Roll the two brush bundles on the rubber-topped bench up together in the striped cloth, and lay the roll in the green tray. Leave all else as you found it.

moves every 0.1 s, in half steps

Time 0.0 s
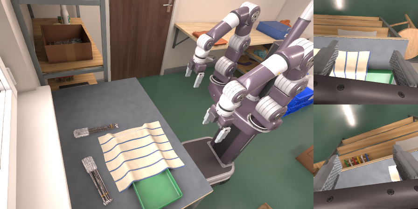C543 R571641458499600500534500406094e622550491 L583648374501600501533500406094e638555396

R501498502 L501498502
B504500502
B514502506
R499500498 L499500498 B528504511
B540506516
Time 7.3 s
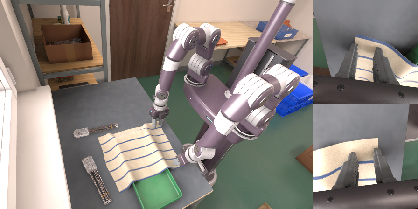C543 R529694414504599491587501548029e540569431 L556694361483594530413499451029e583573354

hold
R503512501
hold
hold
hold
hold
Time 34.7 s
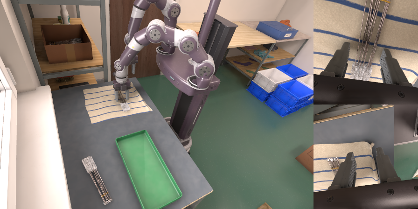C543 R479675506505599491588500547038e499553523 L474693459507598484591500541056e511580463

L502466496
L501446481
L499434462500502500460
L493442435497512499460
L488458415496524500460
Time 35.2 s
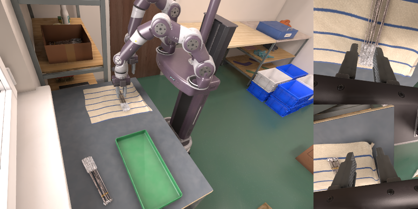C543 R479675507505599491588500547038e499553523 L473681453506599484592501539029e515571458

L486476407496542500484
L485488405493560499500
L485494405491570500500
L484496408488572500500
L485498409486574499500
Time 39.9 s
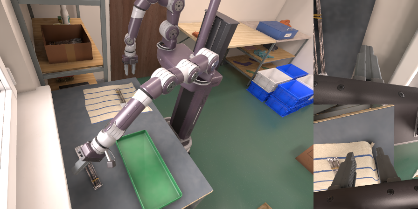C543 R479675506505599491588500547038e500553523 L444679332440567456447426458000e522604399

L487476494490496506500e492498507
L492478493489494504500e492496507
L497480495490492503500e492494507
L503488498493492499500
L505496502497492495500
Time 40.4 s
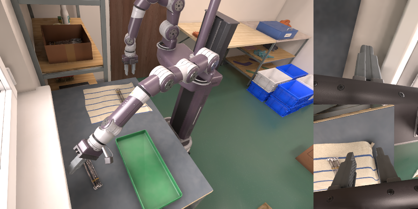C543 R479675506505599491588500547038e500553523 L441674329441561446452421463000e520603401

L508500507500492491500
L510506513503494489500
L509512520508496486500
Re504504502 L506514527511500487500e497510511
L502514531514502488500e500512512
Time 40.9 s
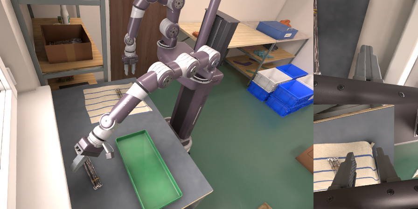C543 R479675506505599491588500547038e499552523 L443677333448566445448425459000e518601403

L502512536515504489500e501512511
Re499500498 L498508538514508492500e503508510
L498512540513508495500e503506510
Re510506506 L494502533511508499500e494484501
Re491498496 L496502530508506498500e501502506
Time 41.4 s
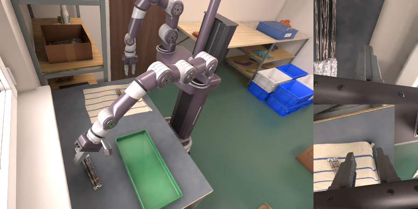C543 R479675506505599491588500547038e502554524 L442680341450574455441433454000e517600405

L497498523506506499500e497494502
Re494502497 L497510520506504499500e503516505
L498494508503502501500e498494501
Re503504501 L507506508e505518504
Le507514505
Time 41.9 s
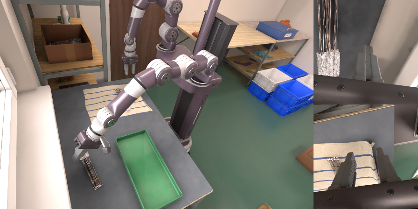C543 R479674506505599491588500547038e499552523 L440679345449576461439435454000e517598405

Le508526507
L501498502e508522507
hold
hold
Re508504502 L501500502
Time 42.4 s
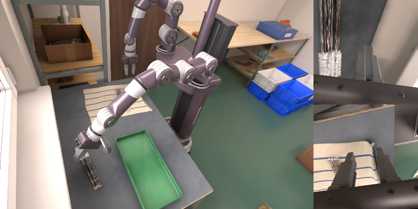C543 R479674506505599491588500547038e501553523 L441680345449577461439436453000e517600406

L504516502
L502524503
L501530502
L504538502
L504536502499500503500
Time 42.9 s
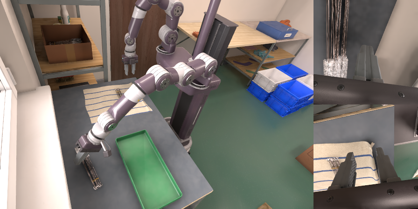C543 R479675506505599491588500547038e502554524 L441688346449577461439436453000e517607405

L504526502
L504516502500500500500
L505506504
L510502510502500496500
L518498515505500493500
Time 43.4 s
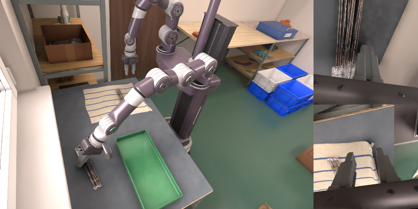C543 R479675506505599491588500547038e502554524 L442693347450577461439437453000e517609405

L525496520507500492500
L531498522508500491500
L533502522509500488500
L532502523509500488500
L533502525509500488500
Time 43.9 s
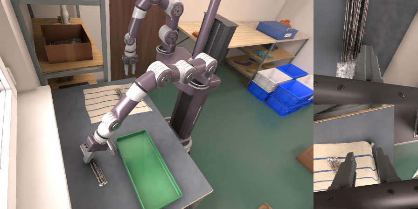C543 R479675506505599491588500547038e502554524 L449692352457584467433446449000e517601405

L533502525509500488500
L533502525509500488500
L532502523509500488500
L528502521507500489500
L523502517507500492500
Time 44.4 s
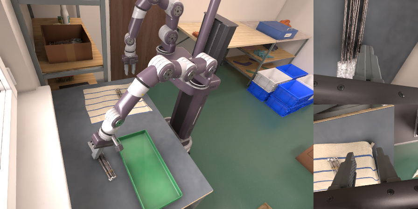C543 R479675506505599491588500547038e502554524 L457693358466590474428457445000e518594406

L516500512505500493500
L505494504
L497484499
L494470494502500499500
L496462493502500496540
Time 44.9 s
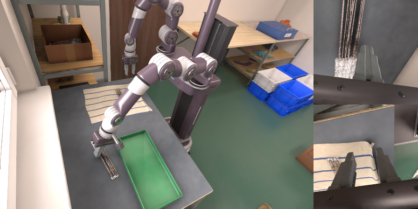C543 R479675506505599491588500547038e502554524 L458691359469592476427461444000e519592406

L511466499508500491540
L526474506512500484540
L536482512514500480530
L542486513516500479500
L536492512512500481500
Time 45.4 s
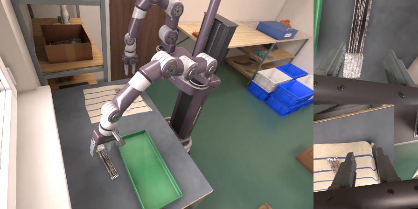C543 R479675506505599491588500547038e502554524 L465684360483598487423478440070e520590405

L526494508509500488500
L513498506505500493500
hold
hold
hold
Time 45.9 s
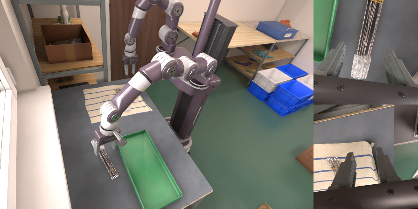C543 R479675506505599491588500547038e502554524 L468683361489599491421486440070e520591405

Re507508505 L501504502500500500496
L501510502
L500520500
L497528499
L498536501
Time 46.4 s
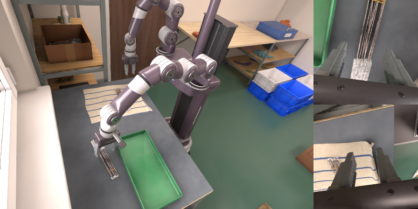C543 R479674506505599491588500547038e503554525 L467687361489599491421486440066e520595405

L498534501
L500524500501500502500
L501514502
L501506502
hold
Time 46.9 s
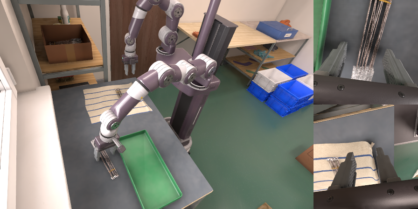C543 R479675506505599491588500547038e503554525 L467694361488599492422486440066e519600404

hold
L501502502
L501504502
L501506502
L501508502
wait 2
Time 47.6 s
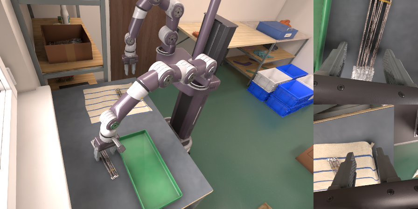C543 R479675506505599491588500547038e503555524 L467694361489599492421486440066e519601404

L500504500500500500484
L501500502500500500468
hold
L500498500
hold
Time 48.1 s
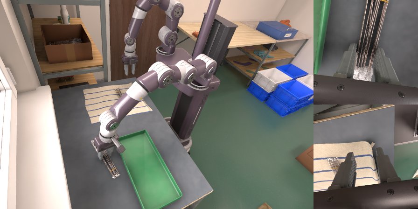C543 R479675506505599491588500547038e503555525 L467695361489599492421487440034e519601404

hold
L501498502498500501466
hold
hold
hold
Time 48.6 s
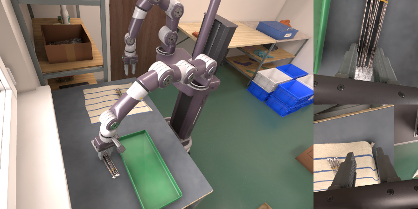C543 R479675506505599491588500547038e503555525 L467694361489599492421486440031e519601404

L502484508500500500500
L503464517
L503442530
L505430545500502500500
L505438569500504500500
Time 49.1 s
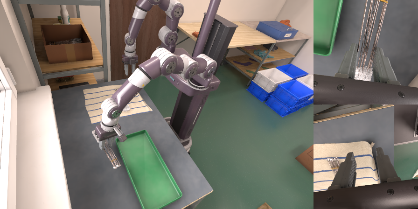C543 R479675506505599491588500547038e503554525 L467682369488599491421485441031e520588408

L506456591502506499500
L506478612502508499500
L506492623502510499500
L506498628502512499500
L506498628502512499500
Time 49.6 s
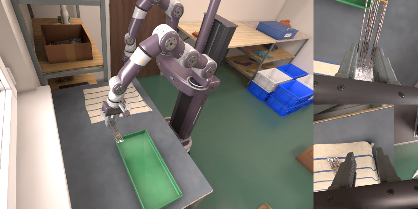C543 R479675506505599491588500547038e503555524 L468678399488599492416485447031e519571423

L507500630502510499500
L509500629502508499500
L508500627502510499500
L506500628504510500500
L506500628503510501500
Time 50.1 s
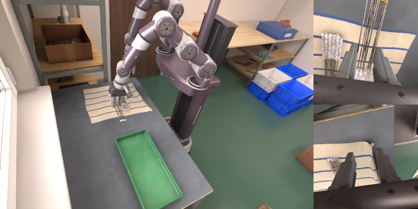C543 R479675506505599491588500547038e503555524 L469678433487599493412485455031e517564442

L508500627502508499500
L508506624499508498500
L506512616496506498500
L506526596495504496500
L506536570494502497500
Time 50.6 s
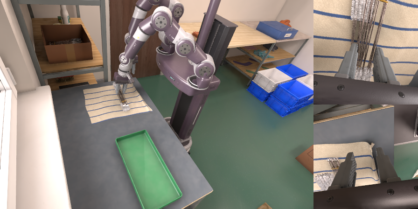C543 R479675507505599491588500547038e503555524 L470682462489599490409486460031e515565462

L505542541495500498500
L504540519497500499500
L503530505
L503518501
hold
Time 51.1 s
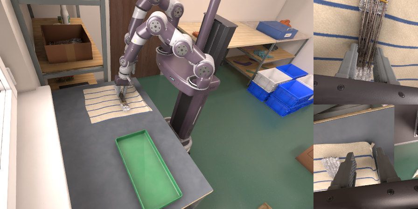C543 R479675506505599491588500547038e503555524 L471690466490599488409486461031e511572467

L502500499
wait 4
L503498498
hold
hold
hold
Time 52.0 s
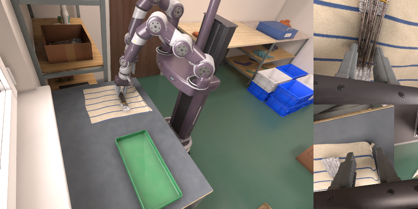C543 R479675506505599491588500547038e503555524 L471690466490599488409486461031e511572467

R513502483491502496512 L502498499500500500525
R526508465483504491500 L502496499
R538518449475506489500 L502484499
R544528440472508488500 L506470499
R535530452476508491500e499536494 L518454495503500501500
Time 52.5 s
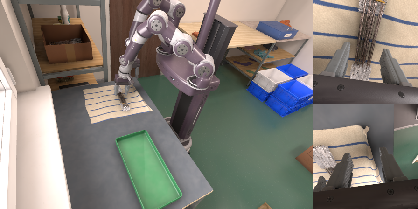C543 R486679497512596475590500543050e505560524 L471687466490599488409486460056e512570467

R523524468485504495500 L532446491507500501494
R512514484 L556456485519502501500
L576474480528502500500
L571488478526502501500
L556496482523502503500
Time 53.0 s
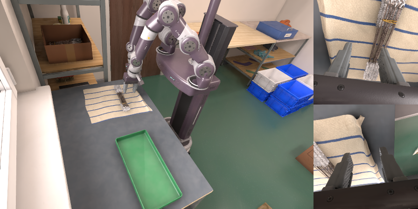C543 R489683493514594469591500541050e504564523 L485678462488599505409491460050e521557458

L548498484522500502500
L547500485521500500500
L554506485522502502500
L566516483525502504500
L562524483520502503500
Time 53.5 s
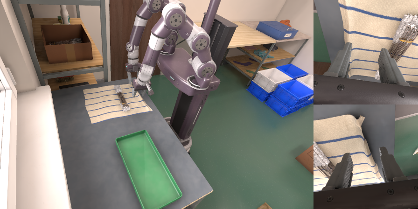C543 R489683493514594469591500541050e504564523 L499679458486596526409498459050e526557446

L543526487512502500500
L524520493
hold
hold
L504498502500500500500
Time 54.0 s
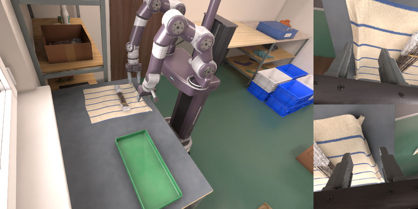C543 R489683493514594469591500541050e504564523 L505683456486594531409500459050e527561441

hold
R502498499500500500480 L503498501500500500480
R500502500 L503502501
R500508500 L503510501
R497518499 L505518502
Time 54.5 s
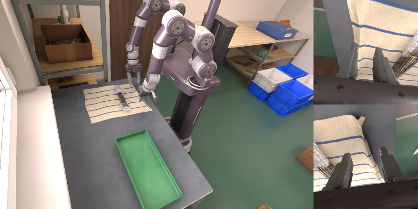C543 R489684493514594469591500541050e503565523 L506685456486594531409500459030e526562441

R496528498 L509528504
R495534498498502501500 L510532506
R495534498 L510534506
R496528498 L509528504
R499520498 L508518502
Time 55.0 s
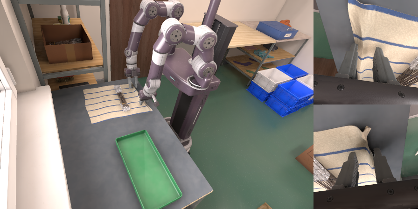C543 R487692492514594468591500541030e500573521 L508693457486594531409500459030e527570442

R499510498 L505508502
hold
hold
hold
R497504499502500499490 L498506501500500500490
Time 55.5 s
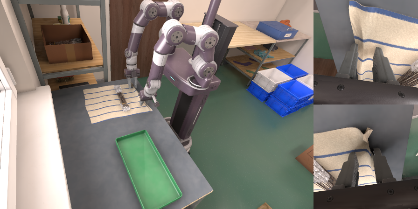C543 R487693492513594468591501540029e500574521 L508694457486594531409500459029e528571442

R492504498502500499490 L495504498500500500490e501506502
R491504496499500498490 L488504495500500500490e502506499
R488504495500500500491 L485504495500500500490e499506498
R490504494502500499495 L484504493498500501491e497506499
R487504494500500500500 L485504495498500501495e497506499
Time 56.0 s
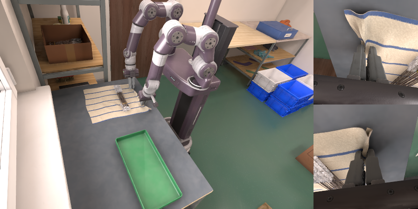C543 R484693491514594469591500540005e498574520 L507693457486594531409500459008e528571442

L489504497
R496502498 L493502499
hold
R499500498 L498498501
R501494497 L500492500
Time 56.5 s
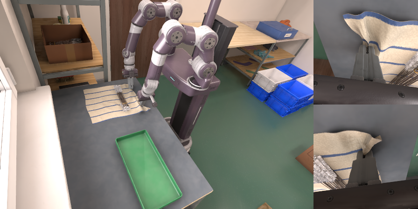C543 R483693491514594469591500540002e497574520 L505693456486594530409500459002e528571442

R501486497 L500486500
R502480499 L500480500
R503480501 L503480501
R501488502 L503488501
hold
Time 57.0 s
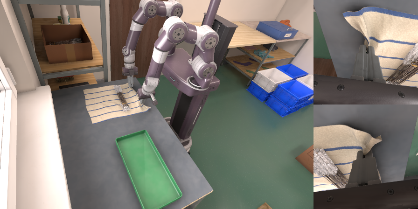C543 R483689490514594468591500540002e499571521 L505690456486594530409500459002e529567442

hold
R503498501 L503498501
R505498502 L505498502
R512498505501500497500 L512498505502500499500
R521498509503500494500 L522500510503500494500
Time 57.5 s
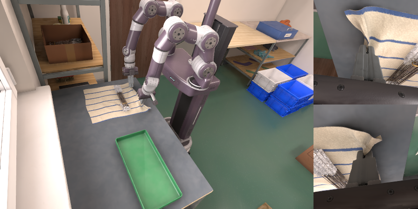C543 R484689491515594469591499540002e499571521 L506690456487594531409500459002e529567442

R537498516506500490500 L537500516505500488500
R551500521506500487500 L551500521508500486500
R558498525505498485500 L558498525509500483500
R557498523505498485500 L556498526509500483500
R543498519506500490500 L543500519506500487500
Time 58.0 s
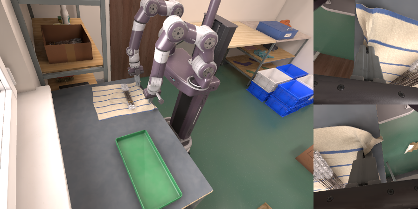C543 R497689496526593474590487541002e500569521 L518689462499593537410515460002e528567442

R530500513505500493500 L529500511504500491500
L516500507
R505498502
L503498501
hold
